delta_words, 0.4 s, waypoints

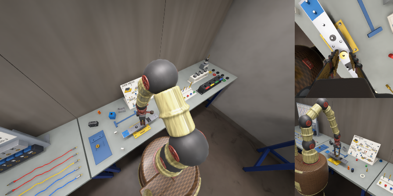R -40 854 402, 0 100 0, -6 0 100, 36. Base. Camera 1822, 0 78 62, 100 0 0

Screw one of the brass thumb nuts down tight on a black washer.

R down 1 ccw 52 B500500500
